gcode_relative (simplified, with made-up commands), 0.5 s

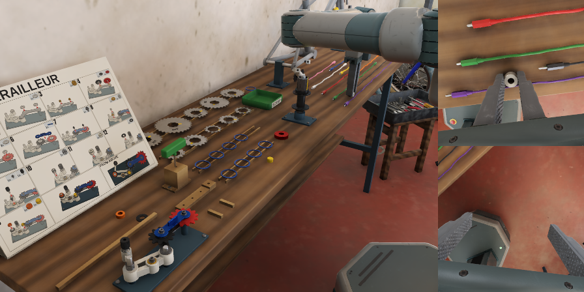R 327 -501 1009, 0 0 -100, -56 -83 0, 128. L 475 -176 801, 0 0 -100, 21 -98 0, 22. Base. Camera -215 1176 1323, 63 -62 -46, -70 -71 0

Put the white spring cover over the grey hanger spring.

T2 G91 G1 X0.3 Y1.1 Z15.4 A0.0 B0.0 C0.0 S18.7
